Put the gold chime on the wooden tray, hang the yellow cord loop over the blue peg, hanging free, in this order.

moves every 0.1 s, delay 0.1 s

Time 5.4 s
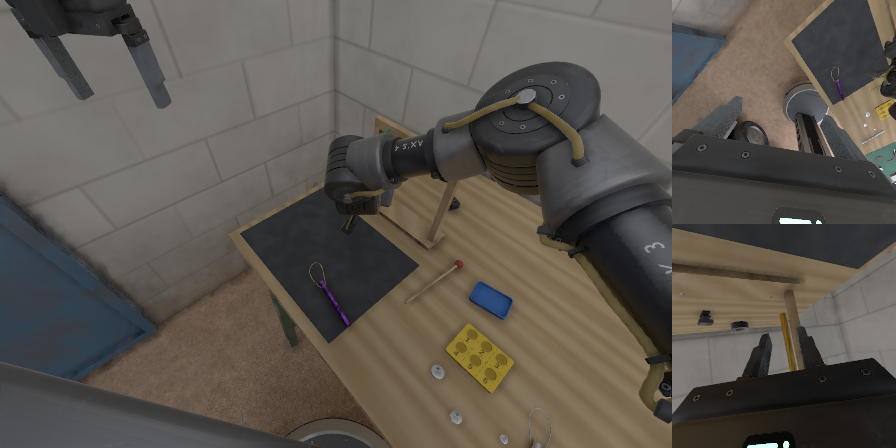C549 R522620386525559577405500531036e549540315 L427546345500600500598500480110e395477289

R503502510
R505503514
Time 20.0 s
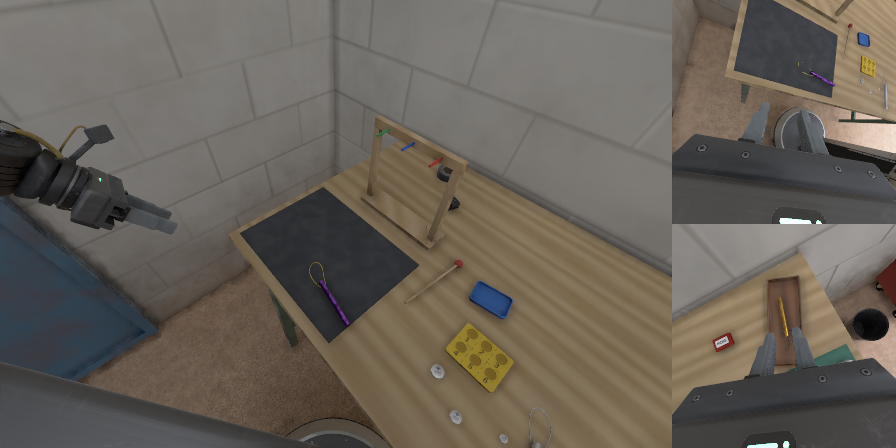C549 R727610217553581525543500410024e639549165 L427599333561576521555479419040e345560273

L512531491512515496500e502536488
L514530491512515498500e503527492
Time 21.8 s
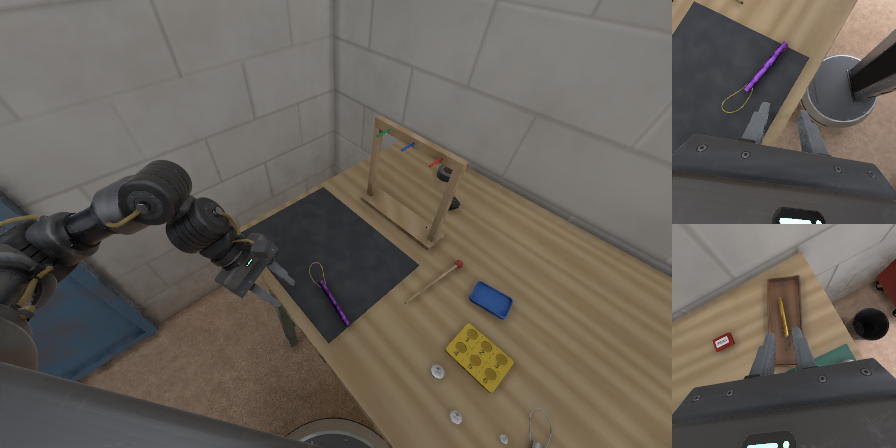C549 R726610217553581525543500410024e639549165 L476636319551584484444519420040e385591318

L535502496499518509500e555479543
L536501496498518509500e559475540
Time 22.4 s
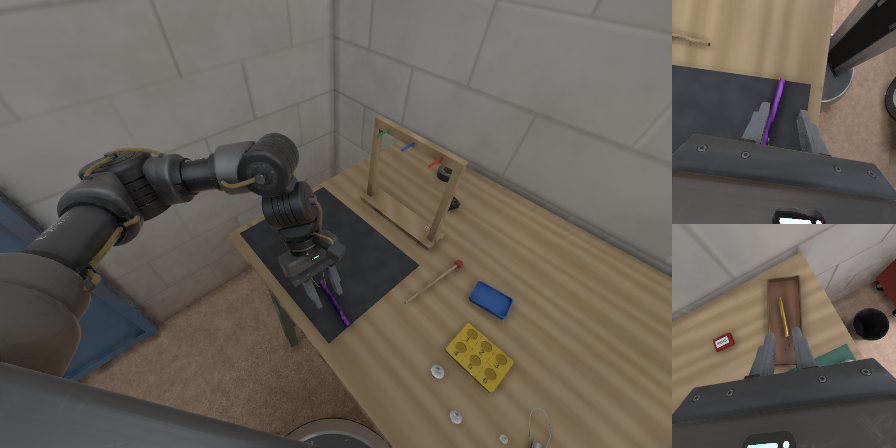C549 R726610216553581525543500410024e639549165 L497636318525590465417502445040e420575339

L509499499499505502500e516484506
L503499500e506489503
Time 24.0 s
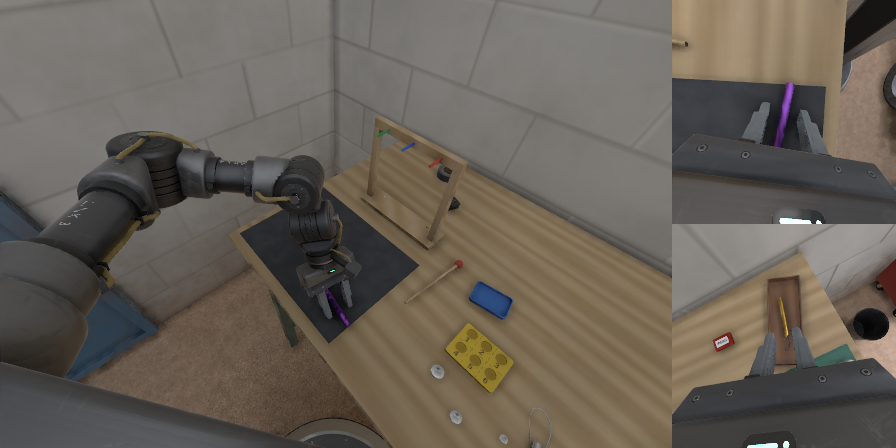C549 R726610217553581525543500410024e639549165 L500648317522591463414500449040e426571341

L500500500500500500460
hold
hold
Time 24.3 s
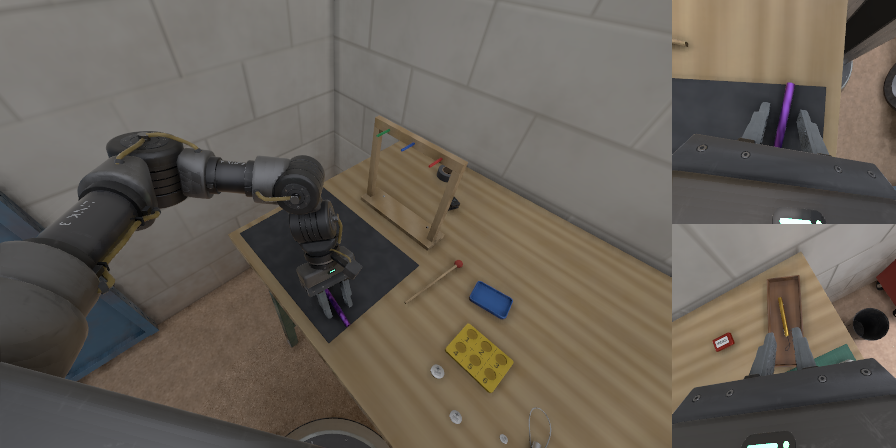C549 R726610217553581525543500410024e639549165 L500648317522591463414500449029e426571341

hold
hold
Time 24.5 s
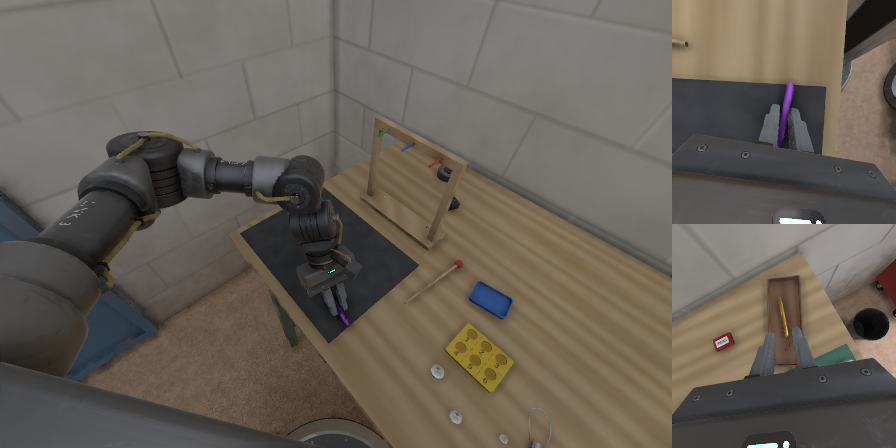C549 R726610217553581525543500410024e639549165 L500648317522591463414500449011e426571341

hold
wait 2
L500492500500501500500
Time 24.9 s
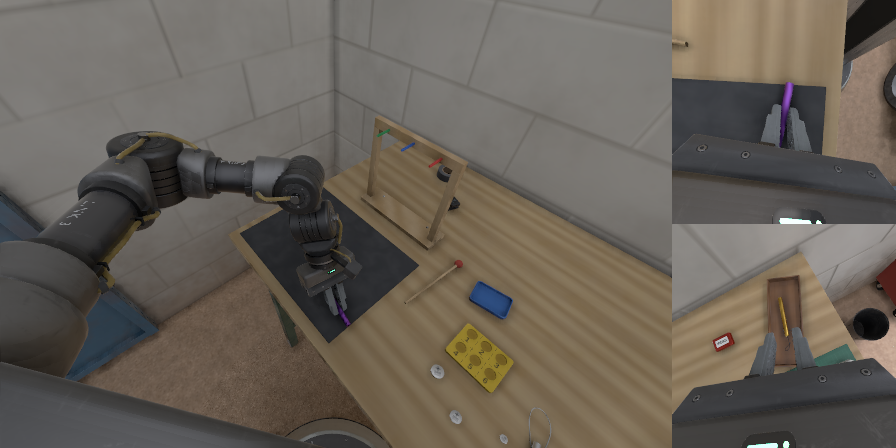C549 R726610217553581525543500410024e639549165 L500648317522591463414500449011e426571341

L501481502500502500500
L503468506500506500500e506470505
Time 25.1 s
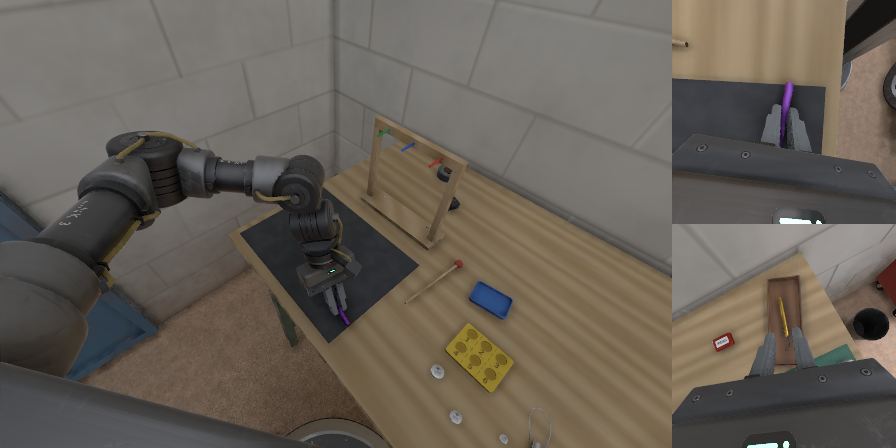C549 R726610217553581525543500410024e639549165 L500646317521590463413500450011e426569341

L505461508500510500500e514457507
L506461511502513501500e520451506
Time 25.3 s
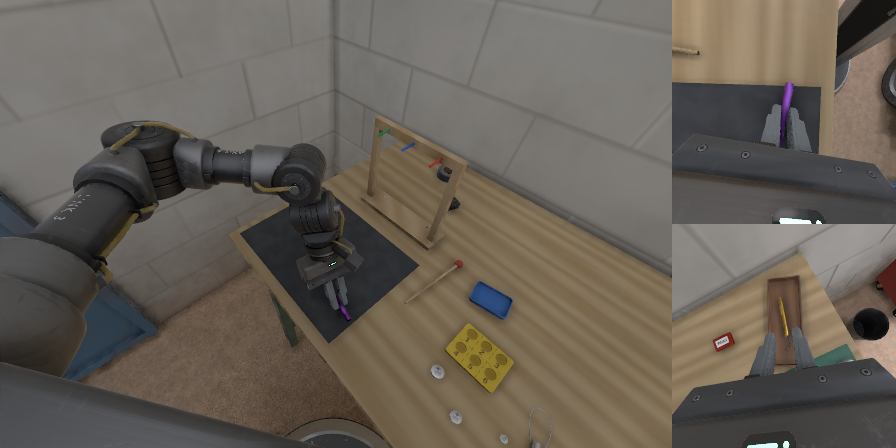C549 R726610217553581525543500410024e639549165 L501638319520591462411501454011e429560343

L506466514504515502500e524451503
L506473516507516503500e527457500
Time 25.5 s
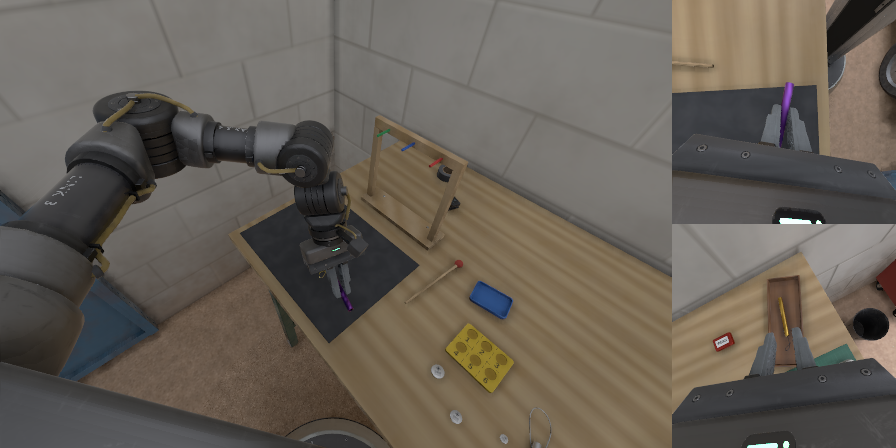C549 R726610217553581525543500410024e639549165 L502631321515591462407501464011e434550343

L506479517509516503500e530462496
L507481518510516502500e527461494
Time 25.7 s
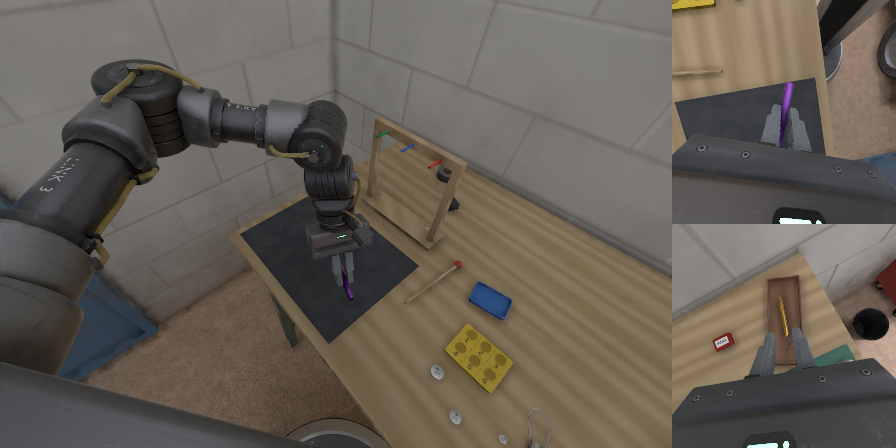C549 R726610217553581525543500410024e639549165 L504626325509594466403500475011e440542343

L507481519511516501500e524463492
L506482519511516501500
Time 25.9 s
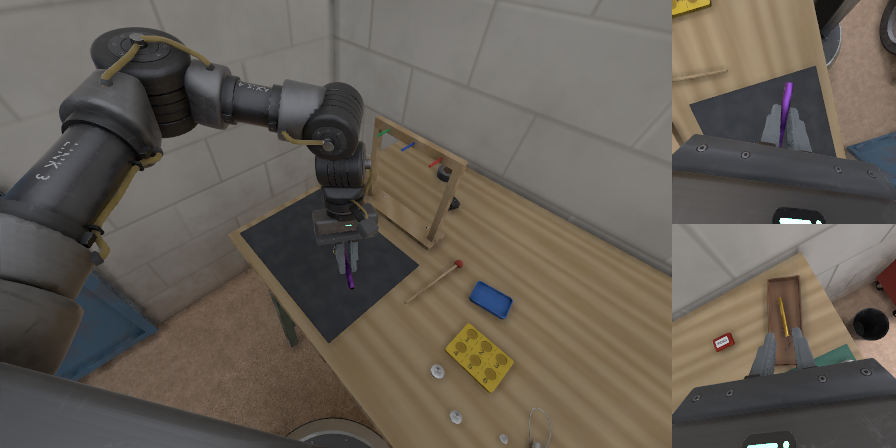C549 R726610217553581525543500410024e639549165 L505621329504596472401501487011e445533341

L506482520511515501500
L506481521511515500500
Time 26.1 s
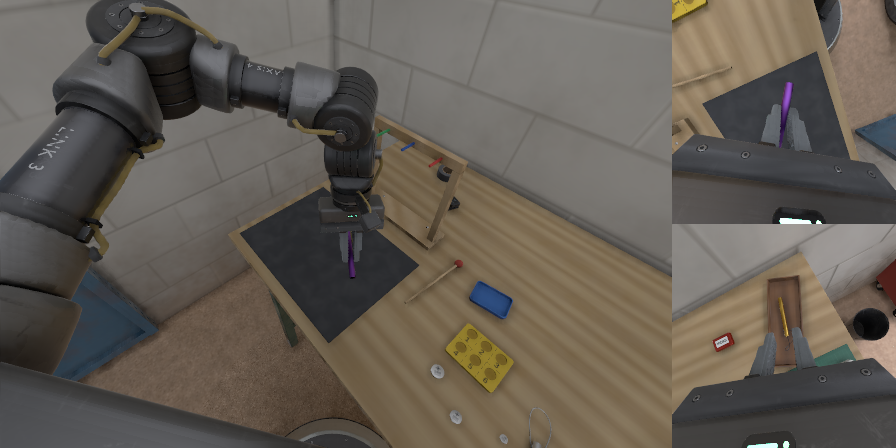C549 R726610217553581525543500410024e639549165 L507617333501598480400500499011e449528339

L506481522511516499500
L507481522510516498500
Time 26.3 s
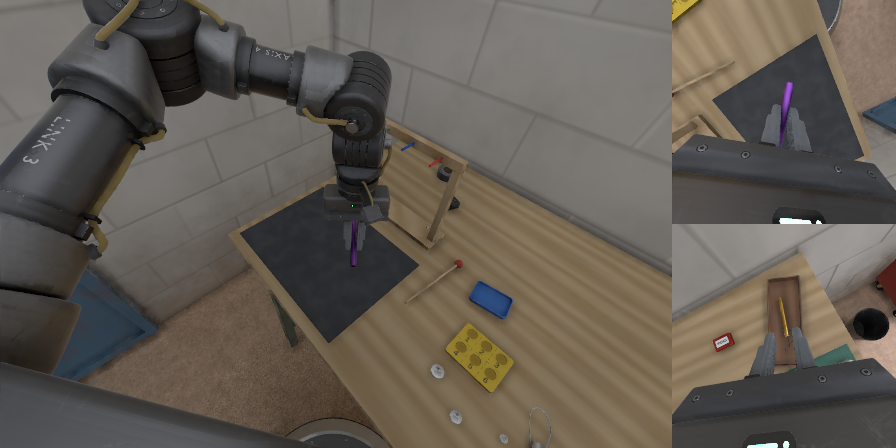C549 R726610217553581525543500410024e639549165 L508613337499599488400500510011e451523337

L508481522510516498500
L508481523510516498500
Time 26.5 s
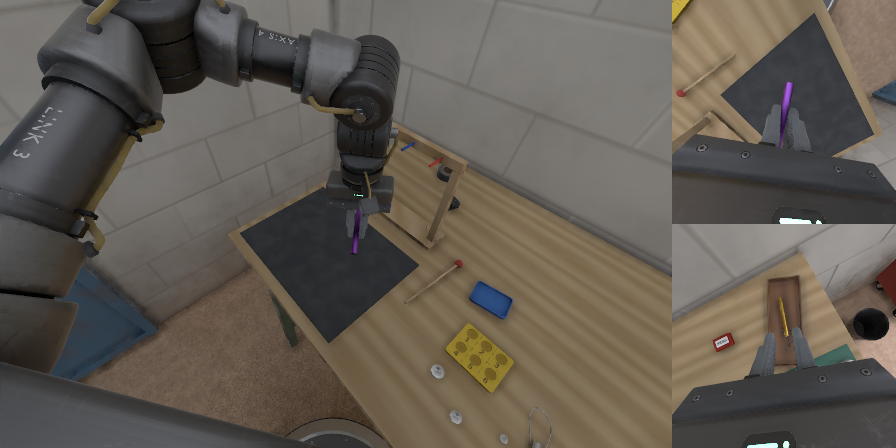C549 R726610217553581525543500410024e639549165 L510609342499600495402501522011e452519336

L508480523510516497500
L508480524510515496500
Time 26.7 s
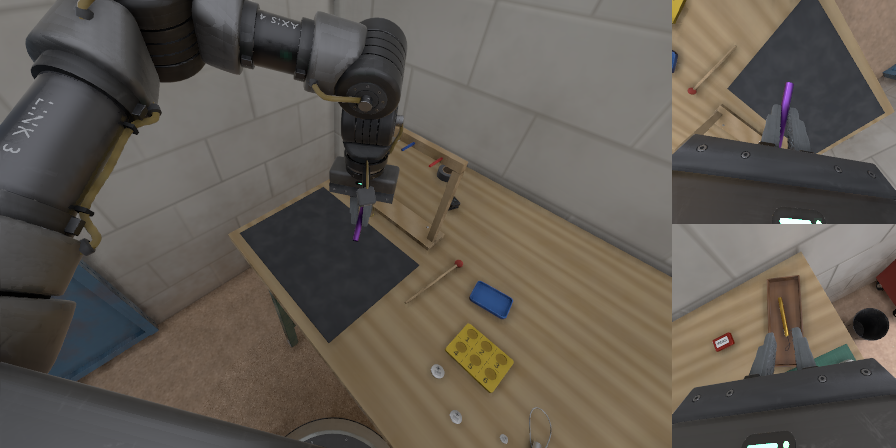C549 R726610217553581525543500410024e639549165 L511605347501600502406500534011e453516334

L509480524510516495500
L509480524509516495500
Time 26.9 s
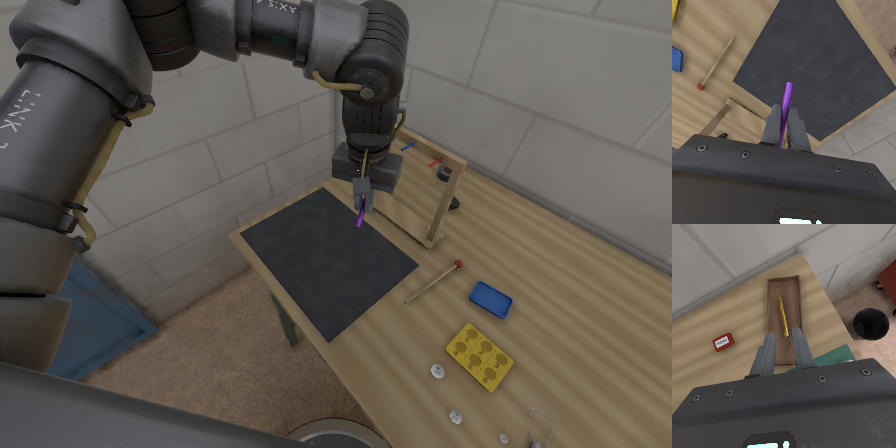C549 R726610217553581525543500410024e639549165 L513601352504599509410500544011e452513333

L510479524508516494500
L511477523508516494500
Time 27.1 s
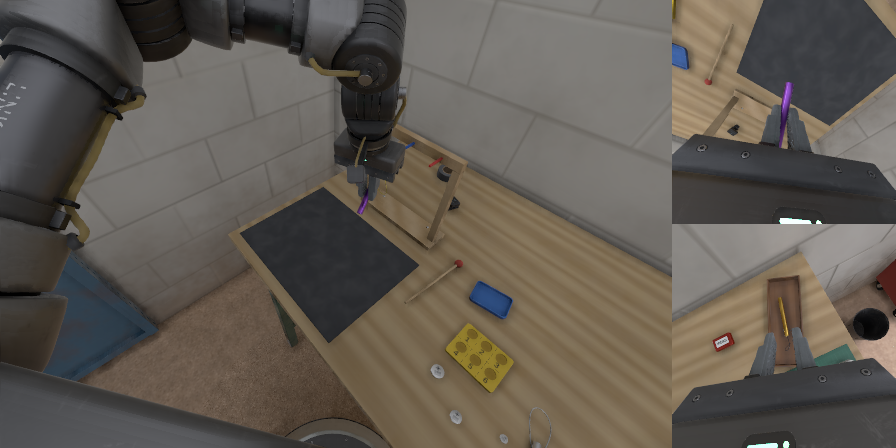C549 R726610217553581525543500410024e639549165 L515596357510598515416500555011e451511332

L510477520507515495500
L507481514505511496500
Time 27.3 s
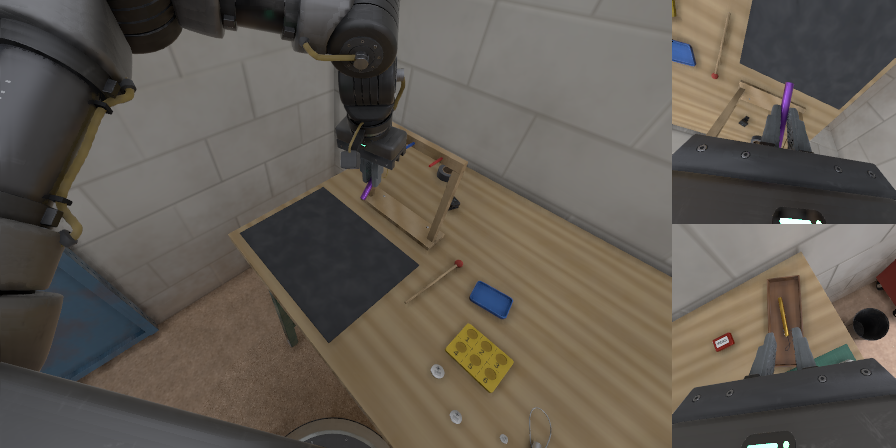C549 R726610217553581525543500410024e639549165 L518591362516597519424500565011e449509332

L504487507502507497500
L502493503501504499500
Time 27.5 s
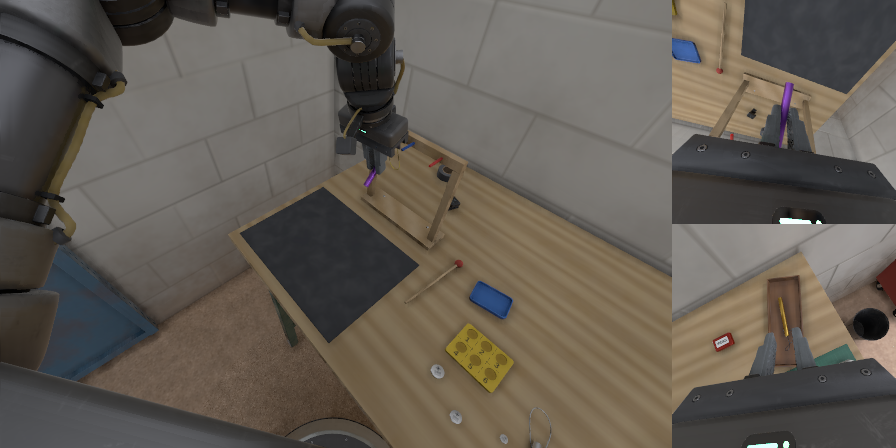C549 R726610217553581525543500410024e639549165 L519588365520596520429500570011e448508331

L500497501
hold
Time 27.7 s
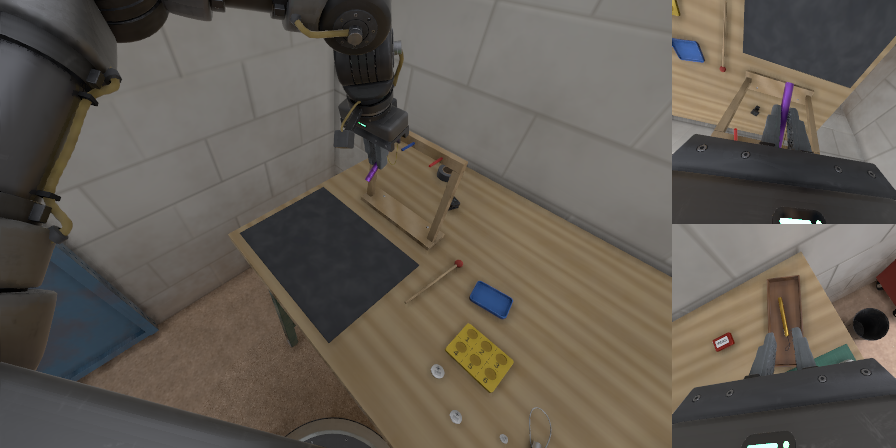C549 R726610217553581525543500410024e639549165 L520587365521596520430500572011e448507331

hold
hold
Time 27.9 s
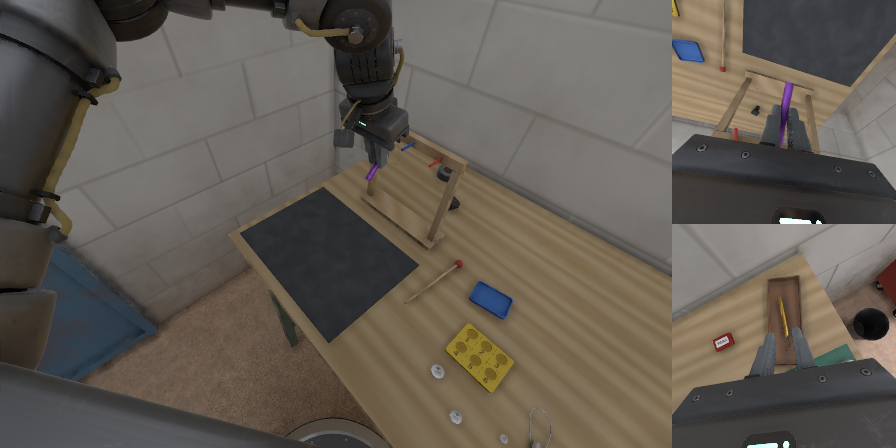C549 R726610217553581525543500410024e639549165 L519586365520596520430500572011e448507331

hold
hold
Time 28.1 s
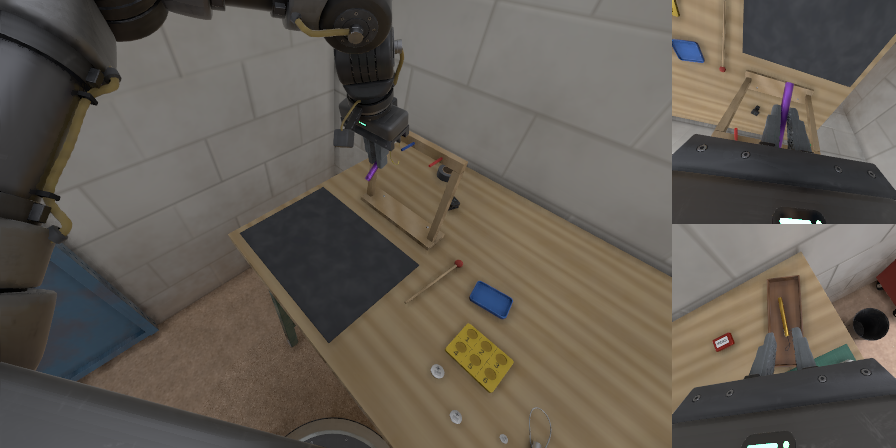C549 R726610217553581525543500410024e639549165 L519586365520596520430500572011e448507331

hold
hold
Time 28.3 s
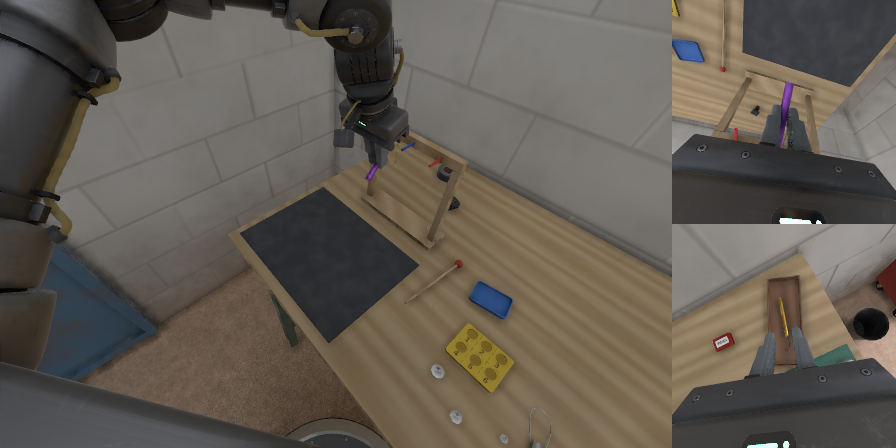C549 R726610217553581525543500410024e639549165 L519586365520596520430500572011e448507331

hold
hold
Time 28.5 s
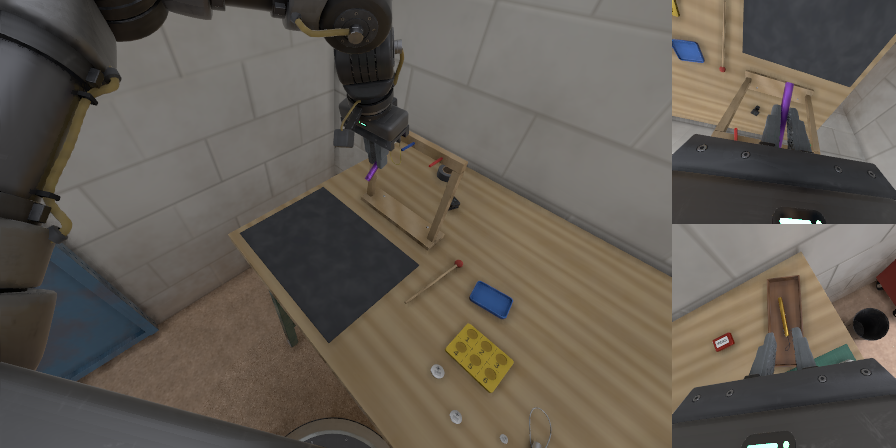C549 R726610217553581525543500410024e639549165 L519586365520596520430500572011e448507331

hold
hold
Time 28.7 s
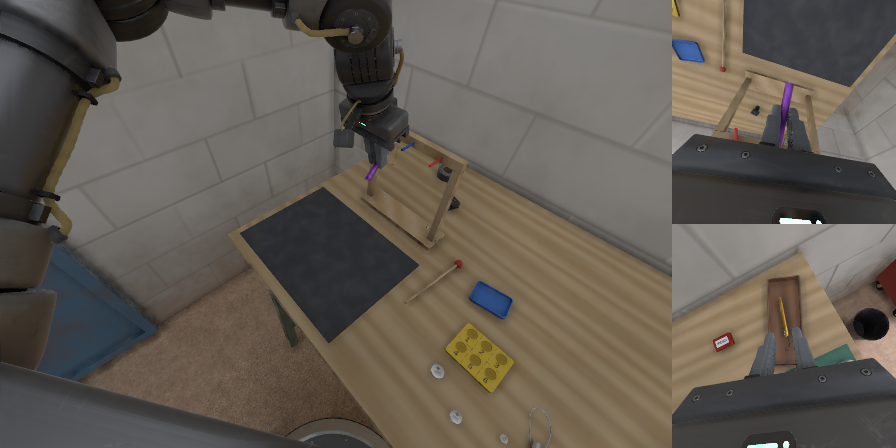C549 R726610217553581525543500410024e639549165 L519586365520596520430500572011e448507331

hold
hold
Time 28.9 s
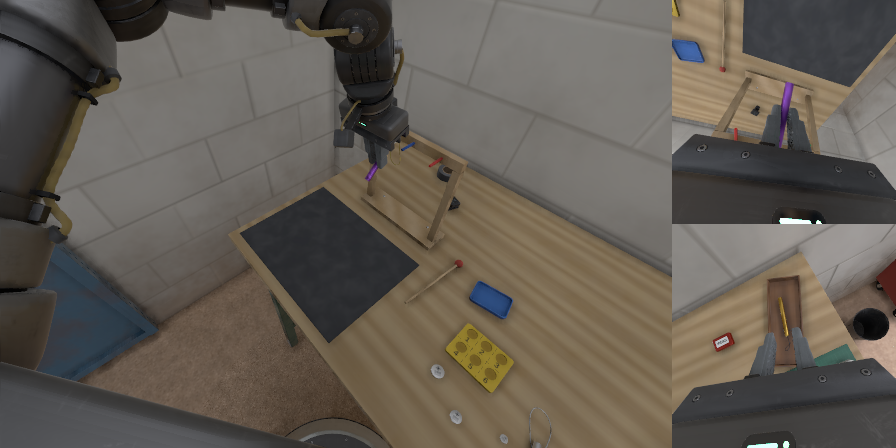C549 R726610217553581525543500410024e639549165 L519586365520596520430500572011e448507331

hold
hold
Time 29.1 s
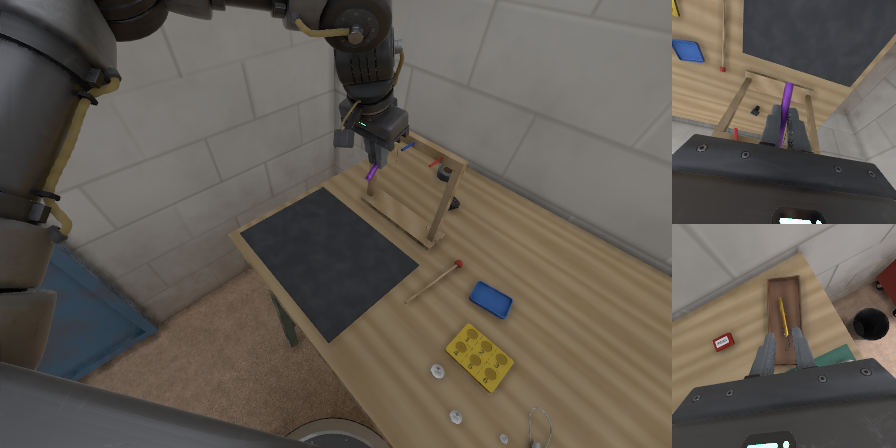C549 R726610217553581525543500410024e639549165 L519586365520596520430500572011e448507331

hold
hold
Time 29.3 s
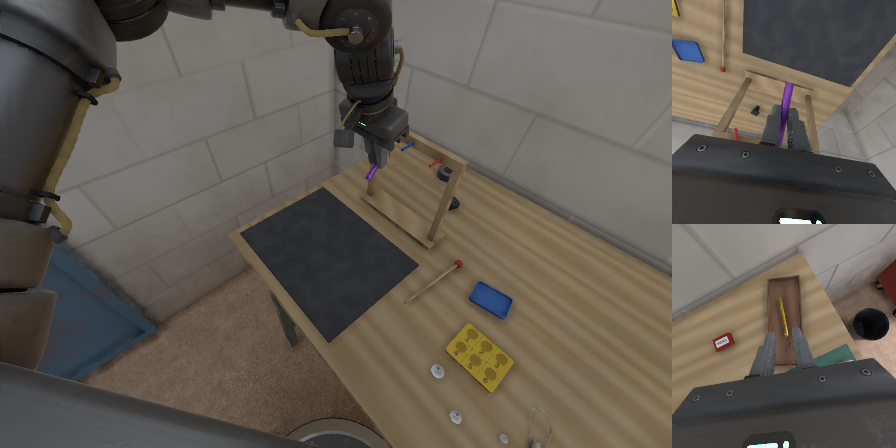C549 R726610217553581525543500410024e639549165 L519586365520596520430500572011e448507331

hold
hold
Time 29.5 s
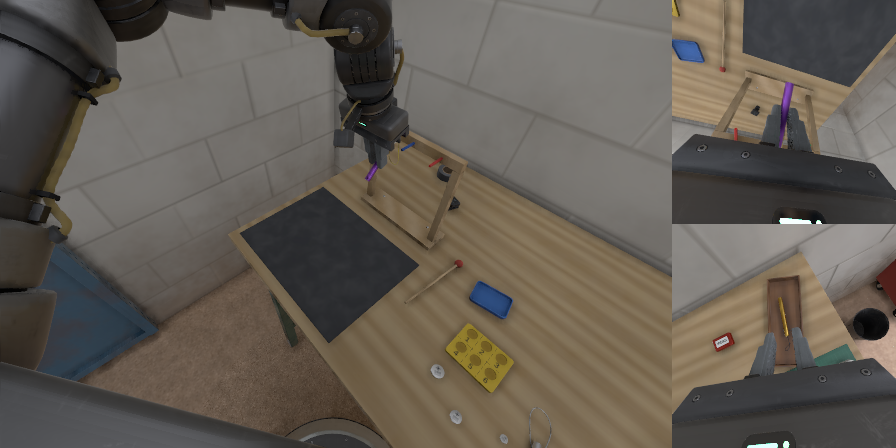C549 R726610217553581525543500410024e639549165 L519586365520596520430500572011e448507331

hold
hold
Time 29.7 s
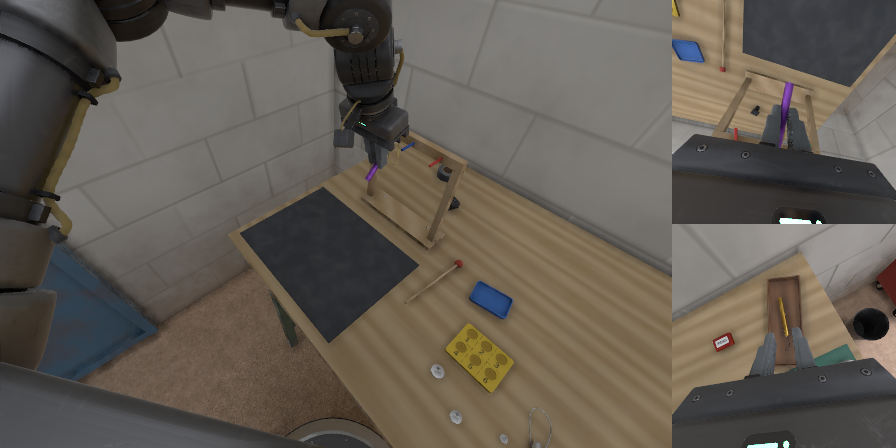C549 R726610217553581525543500410024e639549165 L519586365520596520430500572011e448507331

hold
L502500502
L506500506
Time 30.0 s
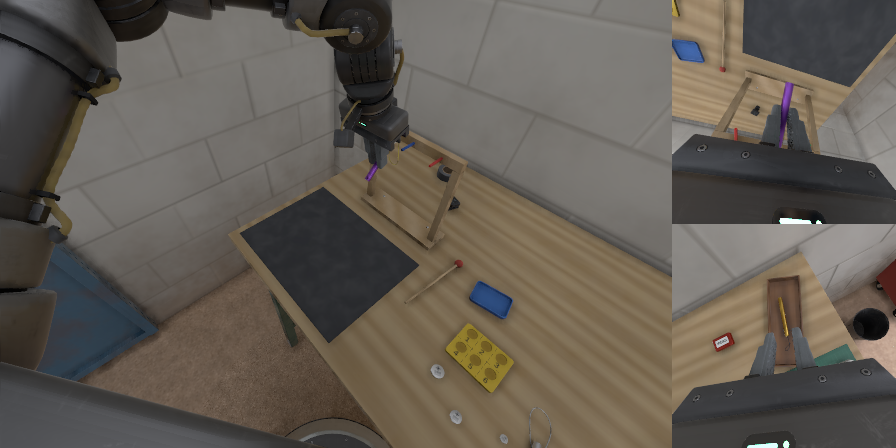C549 R726610217553581525543500410024e639549165 L520586365520596520430500572011e448507331

L512500510
L516500514500500499500
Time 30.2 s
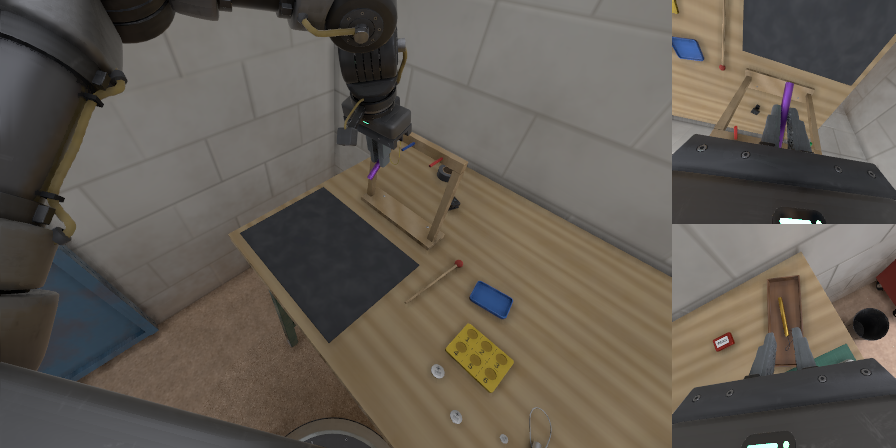C549 R726610217553581525543500410024e639549165 L522586367520596520430500572011e451508331

L516501516501501499500
L514502517502502498500
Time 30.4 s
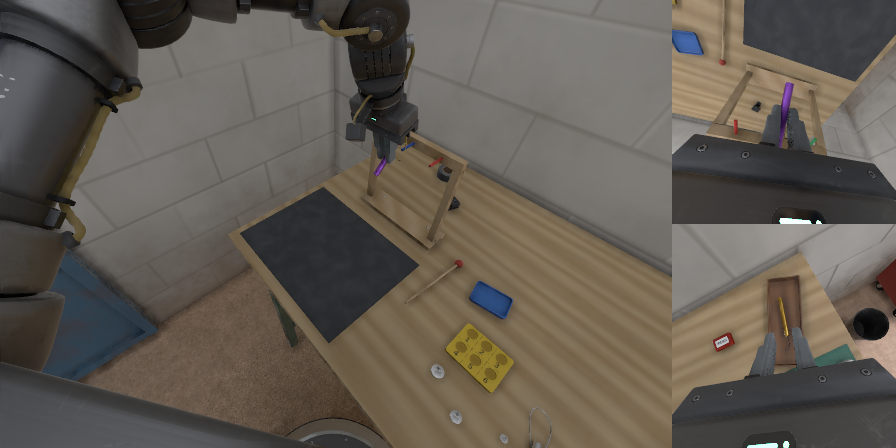C549 R726610217553581525543500410024e639549165 L526587371521596520431500572011e455509331

L508505519505504494500
L500509521508506491500
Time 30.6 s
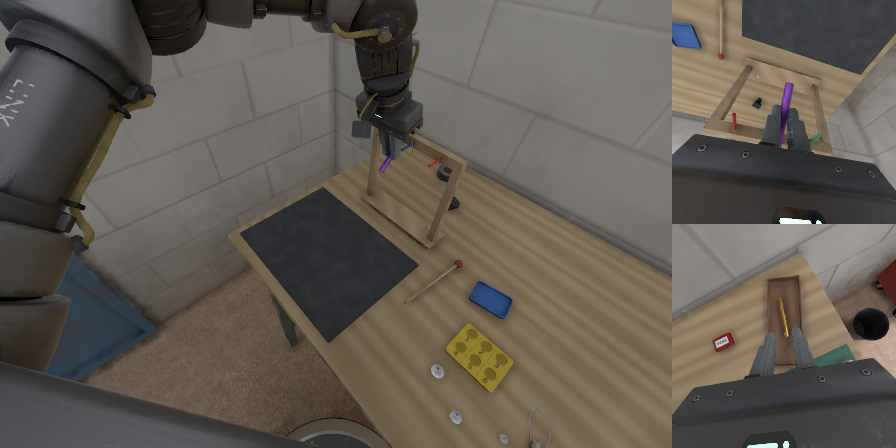C549 R726610217553581525543500410024e639549165 L528588375525594522433500574011e455511332

L495515521510508488500
L493519520511509486500
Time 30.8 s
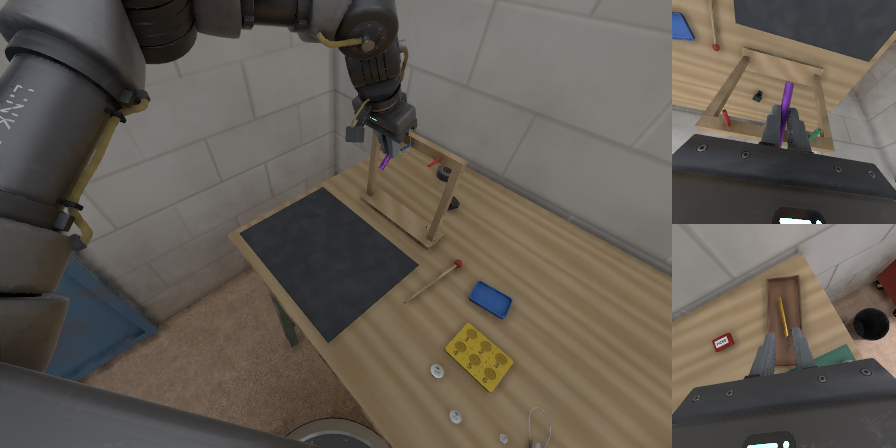C549 R726610217553581525543500410024e639549165 L527590379533590527437500578011e449515335

L495523518511510485500
L498525515510510485500
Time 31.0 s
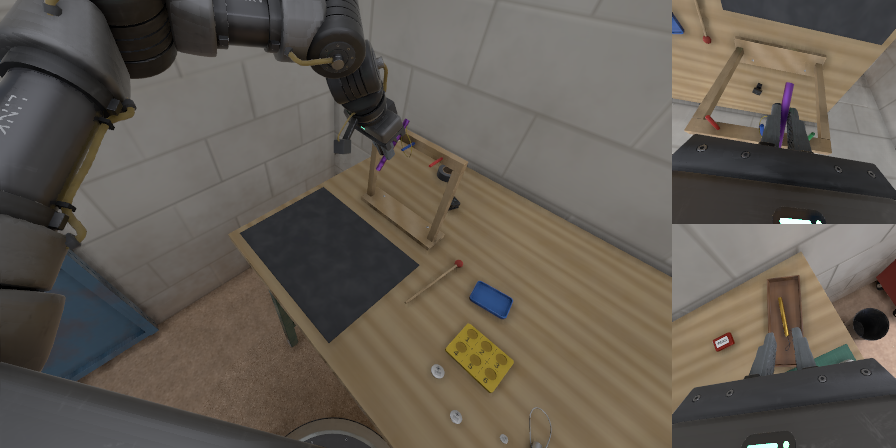C549 R726610217553581525543500410024e639549165 L527595383545584531443500582011e440521338

L502527512509510485500
L504528509508509485500
